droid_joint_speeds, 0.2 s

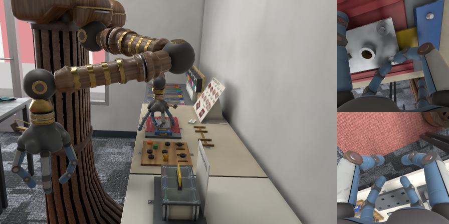R joints 37 87 103 122 100 81 0, 48 -721 199, 0 0 -100, 94 34 0, 60, tips 0 -40 179, 40 0 179, 0 40 179, -40 0 179. L joints 61 80 -134 137 -131 70 29, 367 227 36, 0 0 -100, 51 -86 0, 15, tips 0 17 163, 122 0 175, 0 -18 163, -121 0 175. Torso joints 463. Base. Camera 349 -1459 644, 5 96 -29, 100 -3 5

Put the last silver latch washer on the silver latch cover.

[0.00, 0.00, 0.00, 0.00, 0.00, 0.00, 0.00, 0.69, 0.000, 0.000, 0.000, 0.000, 0.000, 0.000, 0.000, 0.000, 0.000, 0.000, 0.000, 0.000, 0.00, 0.00, 0.00, 0.00, 0.01, 0.00, 0.00, 1.00, 0.000, 0.016, 0.011, 0.000, 0.000, 0.000, -0.003, -0.016, 0.013, 0.000, 0.000, 0.000, 0.000, 0.000, 0.000, 0.00]
